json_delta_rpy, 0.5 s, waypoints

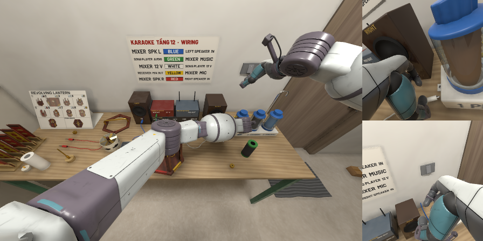R 649 -295 465, 36 44 -83, 76 -64 -1, 15, tips 24 33 133, 26 83 135, 9 55 93. L 709 -319 45, 10 -4 -99, -89 -44 -7, 15, tips 24 -34 133, 26 -83 135, 9 -55 93. Base. Head 0 45. Camera 121 -1 743, 71 0 -71, 0 -100 0

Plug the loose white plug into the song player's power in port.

{"right": {"position": {"x": 0.0, "y": 0.6, "z": -0.2}, "thumb": {"thumb_x": 0.1, "thumb_y": 0.1, "thumb_z": 0.0}, "index": {"index_x": 0.0, "index_y": -0.1, "index_z": 0.0}, "middle": {"middle_x": 0.0, "middle_y": 0.0, "middle_z": 0.1}}, "left": {"position": {"x": 4.6, "y": 0.9, "z": -48.5}, "rotation": {"roll": -0.6, "pitch": -1.1, "yaw": -1.1}, "thumb": {"thumb_x": -0.2, "thumb_y": -0.1, "thumb_z": -0.3}, "index": {"index_x": -0.3, "index_y": -0.6, "index_z": 0.2}, "middle": {"middle_x": 0.0, "middle_y": 0.0, "middle_z": 0.1}}, "base": {"forward": 0.1, "left": 0.0, "turn_left": 0.0}, "head": {"pan": -0.1, "tilt": 0.0}}
